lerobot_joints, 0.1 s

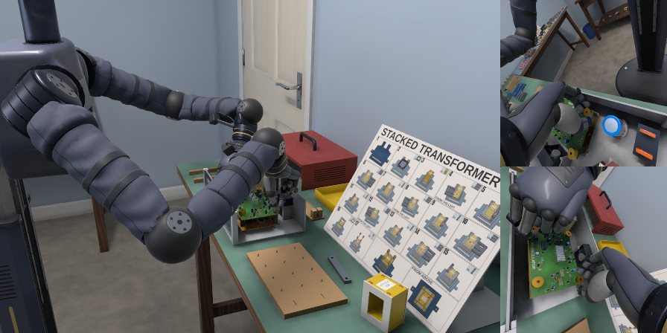R joints 44 36 -47 101 61 -69 -9, 542 -109 894, 0 0 -100, 58 81 0, 16, tips 11 29 123, 24 61 126, 6 60 124, -10 43 56, -22 42 51. L joints 60 22 -68 87 97 -84 -69, 449 7 893, 0 0 -100, 61 79 0, 15, tips 19 -30 124, 24 -62 125, 5 -58 124, -10 -43 56, -22 -42 51. Torso joints 707. Base. Camera 244 -1077 1397, 22 90 -37, 97 -24 -2
{"right_j1.pos": 43.8, "right_j2.pos": 36.0, "right_j3.pos": -47.1, "right_j4.pos": 100.6, "right_j5.pos": 61.4, "right_j6.pos": -68.7, "right_j7.pos": -9.1, "right_grip.pos": 17, "right_thumb_x.pos": 10.6, "right_thumb_y.pos": 29.3, "right_thumb_z.pos": 123.3, "right_index_x.pos": 24.2, "right_index_y.pos": 61.3, "right_index_z.pos": 125.6, "right_middle_x.pos": 5.9, "right_middle_y.pos": 59.8, "right_middle_z.pos": 124.5, "right_ring_x.pos": -9.8, "right_ring_y.pos": 42.6, "right_ring_z.pos": 56.1, "right_little_x.pos": -22.0, "right_little_y.pos": 41.5, "right_little_z.pos": 50.8, "left_j1.pos": 60.2, "left_j2.pos": 22.3, "left_j3.pos": -68.2, "left_j4.pos": 87.3, "left_j5.pos": 96.7, "left_j6.pos": -83.7, "left_j7.pos": -69.5, "left_grip.pos": 16, "left_thumb_x.pos": 19.0, "left_thumb_y.pos": -30.4, "left_thumb_z.pos": 123.9, "left_index_x.pos": 23.6, "left_index_y.pos": -62.3, "left_index_z.pos": 125.0, "left_middle_x.pos": 5.4, "left_middle_y.pos": -58.2, "left_middle_z.pos": 124.0, "left_ring_x.pos": -10.1, "left_ring_y.pos": -43.1, "left_ring_z.pos": 56.2, "left_little_x.pos": -21.9, "left_little_y.pos": -41.7, "left_little_z.pos": 51.1, "t1.pos": 707.1, "forward.pos": 0.0, "left.pos": 0.0, "turn_left.pos": 0.0}

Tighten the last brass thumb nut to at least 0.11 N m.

{"right_j1.pos": 44.5, "right_j2.pos": 36.1, "right_j3.pos": -47.0, "right_j4.pos": 100.2, "right_j5.pos": 63.0, "right_j6.pos": -69.2, "right_j7.pos": -10.8, "right_grip.pos": 25, "right_thumb_x.pos": 13.6, "right_thumb_y.pos": 27.3, "right_thumb_z.pos": 124.3, "right_index_x.pos": 24.2, "right_index_y.pos": 65.3, "right_index_z.pos": 125.6, "right_middle_x.pos": 6.0, "right_middle_y.pos": 65.5, "right_middle_z.pos": 124.8, "right_ring_x.pos": -9.8, "right_ring_y.pos": 40.6, "right_ring_z.pos": 62.0, "right_little_x.pos": -22.0, "right_little_y.pos": 40.5, "right_little_z.pos": 54.8, "left_j1.pos": 60.4, "left_j2.pos": 22.9, "left_j3.pos": -67.8, "left_j4.pos": 88.5, "left_j5.pos": 96.6, "left_j6.pos": -83.3, "left_j7.pos": -67.4, "left_grip.pos": 20, "left_thumb_x.pos": 20.4, "left_thumb_y.pos": -28.6, "left_thumb_z.pos": 124.1, "left_index_x.pos": 24.0, "left_index_y.pos": -66.1, "left_index_z.pos": 125.8, "left_middle_x.pos": 5.4, "left_middle_y.pos": -60.2, "left_middle_z.pos": 124.0, "left_ring_x.pos": -10.6, "left_ring_y.pos": -42.7, "left_ring_z.pos": 55.6, "left_little_x.pos": -21.5, "left_little_y.pos": -41.7, "left_little_z.pos": 51.1, "t1.pos": 707.0, "forward.pos": 0.0, "left.pos": 0.0, "turn_left.pos": 0.0}
